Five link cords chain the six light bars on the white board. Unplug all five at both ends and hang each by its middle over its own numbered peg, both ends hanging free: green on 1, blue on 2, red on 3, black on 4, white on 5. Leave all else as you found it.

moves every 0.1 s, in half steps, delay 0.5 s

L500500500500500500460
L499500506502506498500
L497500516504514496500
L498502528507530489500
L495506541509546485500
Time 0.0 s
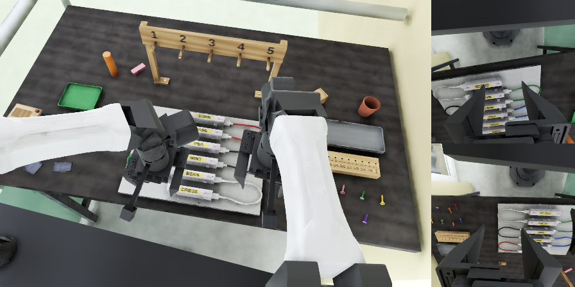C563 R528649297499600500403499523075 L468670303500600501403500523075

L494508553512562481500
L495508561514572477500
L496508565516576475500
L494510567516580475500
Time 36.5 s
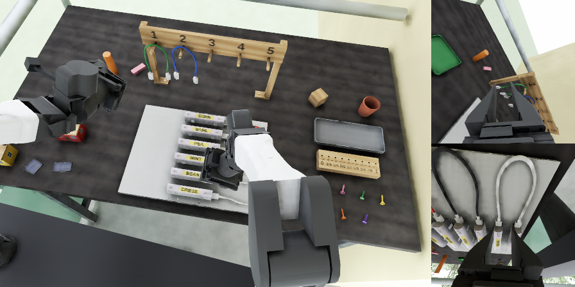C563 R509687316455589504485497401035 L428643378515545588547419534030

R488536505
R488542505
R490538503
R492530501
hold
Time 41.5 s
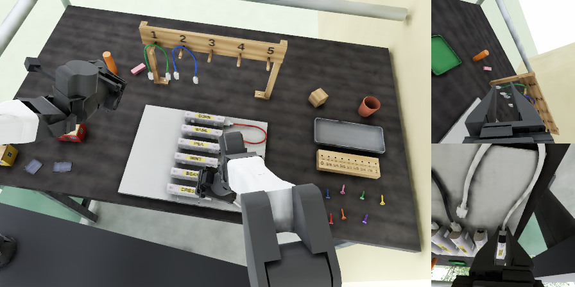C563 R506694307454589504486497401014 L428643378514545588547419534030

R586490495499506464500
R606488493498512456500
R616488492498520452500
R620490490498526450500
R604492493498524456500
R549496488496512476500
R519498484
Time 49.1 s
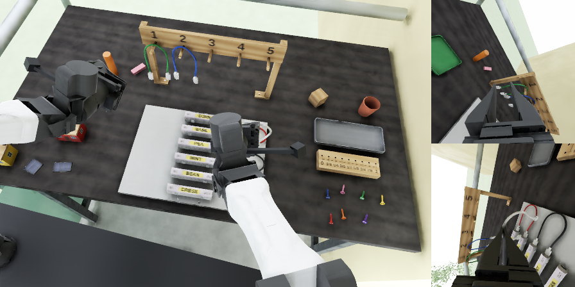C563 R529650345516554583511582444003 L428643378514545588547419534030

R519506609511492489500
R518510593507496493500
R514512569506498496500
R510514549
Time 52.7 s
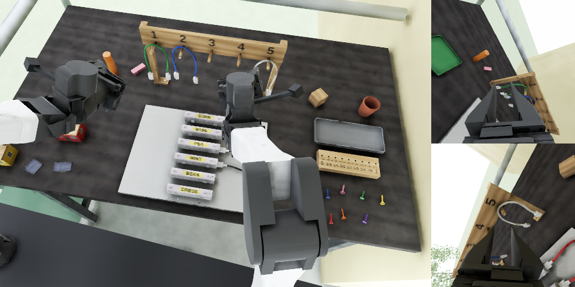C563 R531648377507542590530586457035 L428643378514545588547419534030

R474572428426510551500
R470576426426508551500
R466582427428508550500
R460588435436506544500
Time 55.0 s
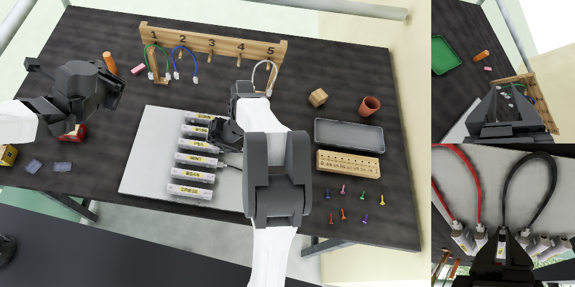C563 R513693342456590505486499401014 L428643378514545588547419534030

hold
hold
R488476497500500496521
R476462504502498496500
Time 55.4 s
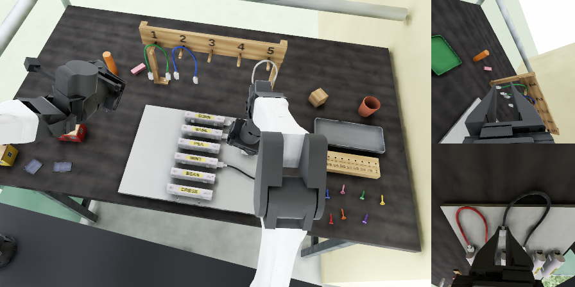C563 R533693340476597506473500404014 L428643378514545588547419534030

R460452505502496502500
R448446504503494508500
R433458490506490520500
R417474473511484529500
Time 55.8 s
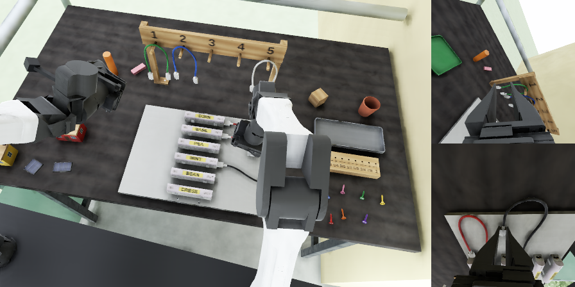C563 R535693339479598505472499404014 L428643378514545588547419534030

R410492460511482535500
R412510455507482536500
R429536464502488528500
R449552472498496518500
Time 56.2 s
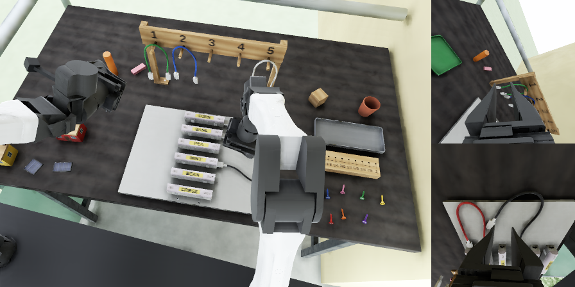C563 R528687338477597504475498403035 L428643378514545588547419534030

R468548483
R479538490496500504500
hold
hold
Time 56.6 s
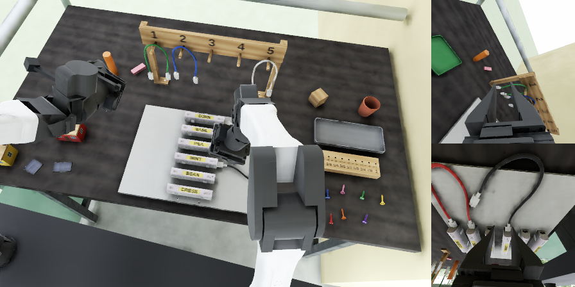C563 R514687332459591505484498401035 L428643378514545588547419534030

hold
R493514491496500502465
hold
hold
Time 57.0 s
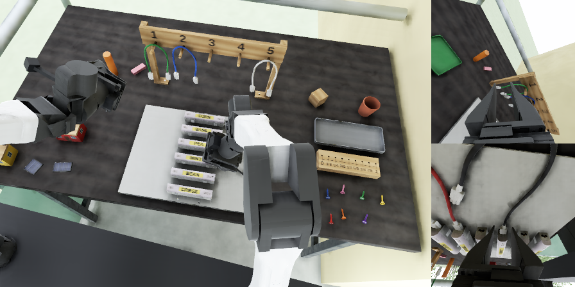C563 R509693331454589505486498401035 L428643378514545588547419534030

hold
hold
hold
R533502489497502488500
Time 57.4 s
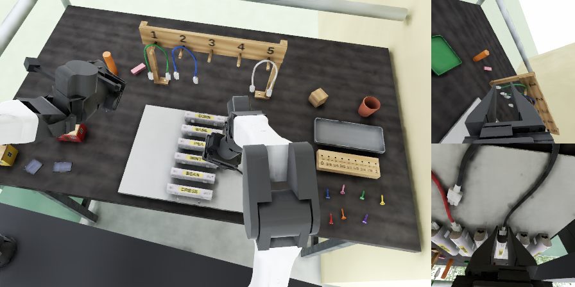C563 R509694330454589504486497401015 L428643378514545588547419534030

R571490486496504476500
R597486482495506464500
R621482480492512457500
R633480479492522453500
R636482476492530453500
R633482479
R585486481493518470500
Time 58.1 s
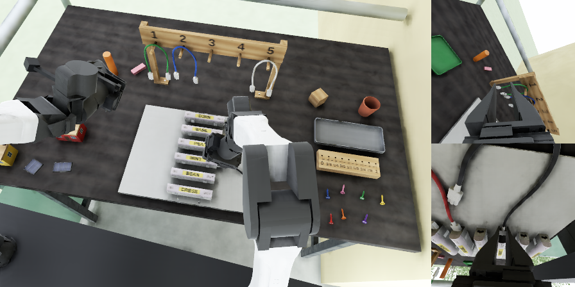C563 R511694331455589504487498401014 L428643378514545588547419534030

hold
R509490489
hold
R502490498
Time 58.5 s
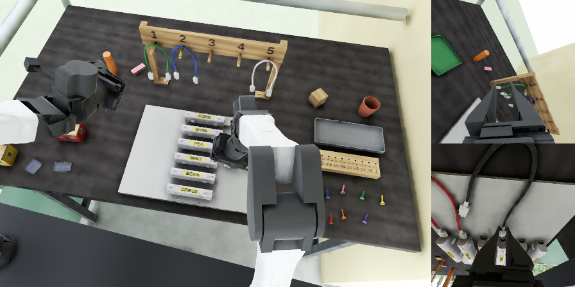C563 R522693330468594507478500402014 L428643378514545588547419534030

R502490500502500498521
R502482502
R504472506504500498500
R511460507502502498500
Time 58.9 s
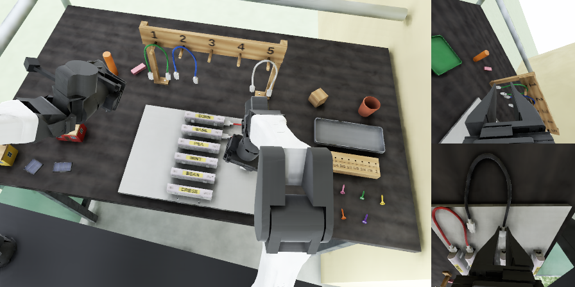C563 R529693328476597505474498403014 L428643378514545588547419534030

R519450510502508500500
R537460513498520504500
R557484513493534507500
R578504517489548509500
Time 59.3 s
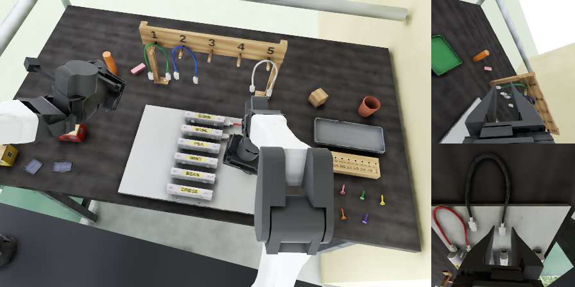C563 R529692328476597505474498403035 L428643378514545588547419534030

R592520522487558511500
R594526522487560511500
R584524517487556511500
R563518513489544509500
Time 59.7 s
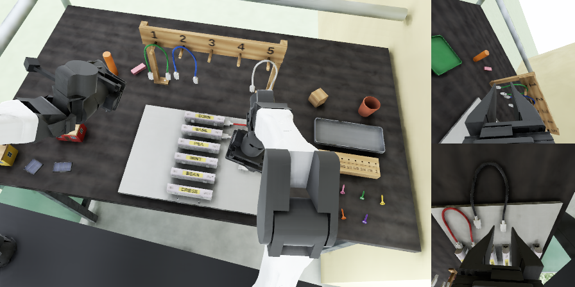C563 R532687328475597505468496405035 L428643378514545588547419534030

R545512510493532507500
R529508506494520504500
hold
hold
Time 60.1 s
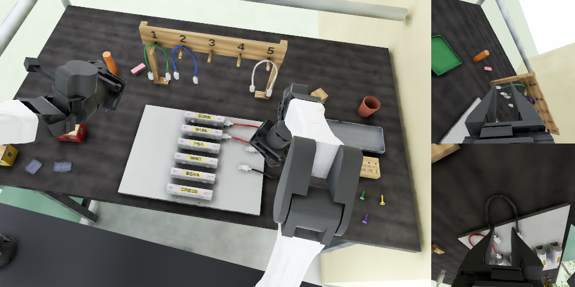C563 R547689332472596508441489420035 L428643378514545588547419534030

hold
R503512506497508494500
R507520511495514484491
R515536511492524475500
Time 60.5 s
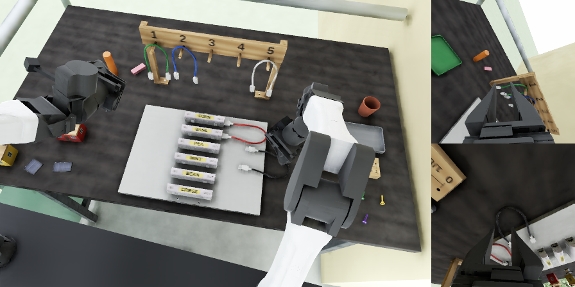C563 R555690334471595509428484432035 L428643378514545588547419534030

R515550507487526471500
R508556499488522479500
R499554490489512489500
R497538488
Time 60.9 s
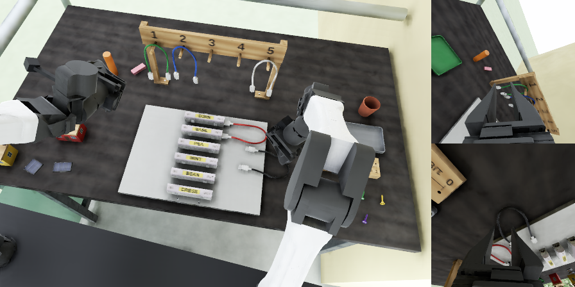C563 R555691334473596509426485434035 L428643378514545588547419534030

hold
hold
R495522490496502500474
hold
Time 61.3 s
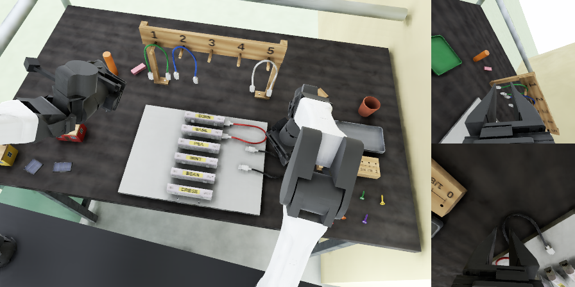C563 R558697335487599506417493445026 L428643378514545588547419534030

R493520485
hold
hold
hold
